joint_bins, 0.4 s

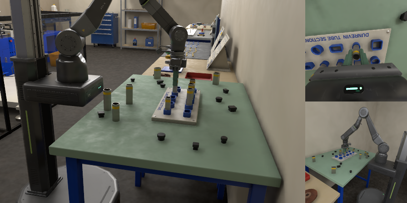R joints -16 45 90 1 45 16, 548 75 84, 0 1 -100, 2 100 1, 21. Torso joints 497. Base. Camera 663 -1194 431, -16 93 -33, 98 18 3

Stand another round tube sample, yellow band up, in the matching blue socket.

127 133 129 127 121 130 0 128 128 128 128
